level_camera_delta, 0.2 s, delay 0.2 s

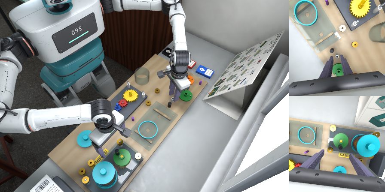R -126 803 318, 1 100 0, -62 0 -79, 106. L 147 847 584, 0 100 0, -46 0 89, 30. Base. Camera 909, 0 82 57, 100 0 0

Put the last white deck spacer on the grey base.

R500500500 L499520501500500500500
